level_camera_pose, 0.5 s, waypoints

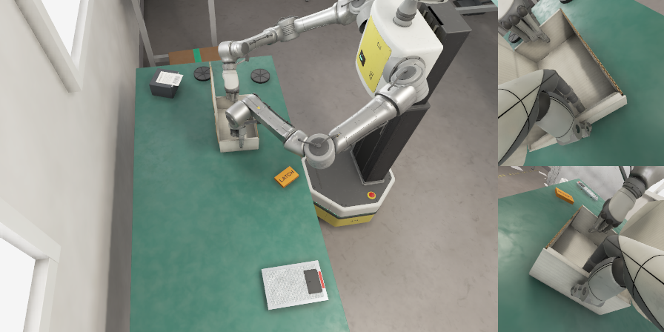R -54 1246 1169, 0 100 -10, 9 -10 -99, 0, tips 16 38 134, 18 57 133, 7 50 66, -11 46 60. L -22 1248 926, 5 95 -32, 14 -33 -93, 9, tips 16 -33 133, 18 -69 134, 7 -48 72, -11 -45 64. Base. Camera 1296, 1 84 54, 100 -1 0
R487811542500600490509490401000t500500500i500500500m500500500r500500500 L494812482505595468514467407009t500500500i500500500m500500500r500500500 B500500500

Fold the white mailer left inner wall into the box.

R487813542501599489509489401000t503533485i505477487m500498502 L495811481502599488515488402000t502474491i503525491m500500499r500499498
